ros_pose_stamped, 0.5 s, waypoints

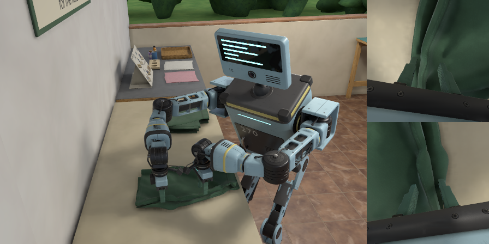R 604 -171 844, 0 0 -100, 63 78 0, 41. L 452 -68 844, 0 0 -100, -46 -89 0, 42. Base. Camera 1332 661 1764, -65 -61 -46, -68 74 -3
right_pose: {position: {x: 0.6036, y: -0.1708, z: 0.8438}, orientation: {x: -0.333, y: -0.943, z: 0.000, w: 0.000}}
right_gripper: {position: 0.0414}
left_pose: {position: {x: 0.4520, y: -0.0679, z: 0.8439}, orientation: {x: -0.971, y: 0.237, z: 0.002, w: 0.001}}
left_gripper: {position: 0.0422}
base: {forward: 0.0000, left: 0.0000, turn_left: 0.000}

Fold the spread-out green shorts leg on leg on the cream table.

right_pose: {position: {x: 0.6039, y: -0.1700, z: 0.8274}, orientation: {x: -0.333, y: -0.943, z: 0.000, w: 0.000}}
left_pose: {position: {x: 0.4528, y: -0.0669, z: 0.8274}, orientation: {x: -0.971, y: 0.237, z: 0.001, w: 0.001}}
base: {forward: -0.0001, left: -0.0001, turn_left: 0.000}
